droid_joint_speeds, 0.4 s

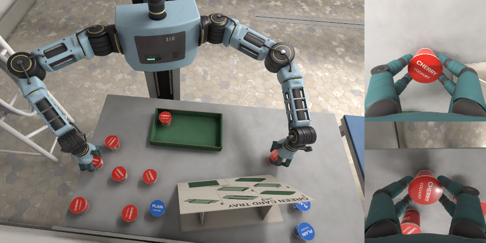R joints 97 72 -118 104 -93 68 47, 439 -362 900, 0 0 -100, -97 26 0, 41, tips 19 -28 131, 19 29 131, -19 30 132, -19 -29 131. L joints 89 53 -112 58 -78 70 -13, 547 452 899, 0 0 -100, 97 -26 0, 41, tips 19 28 131, 19 -29 131, -19 -28 132, -19 29 131. Torso joints 745. Base. Camera 799 -27 1799, -48 8 -87, 16 99 1

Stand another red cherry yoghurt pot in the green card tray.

[0.10, 0.07, 0.06, 0.07, 0.04, 0.15, -0.01, 0.80, 0.000, 0.016, -0.005, 0.000, -0.021, -0.007, 0.000, -0.020, -0.007, 0.000, 0.021, -0.007, 0.13, 0.06, 0.01, 0.10, -0.03, 0.12, 0.04, 0.79, 0.000, -0.016, -0.004, 0.000, 0.023, -0.007, 0.000, 0.024, -0.007, 0.000, -0.022, -0.007, 0.000, 0.000, 0.000, 0.000]
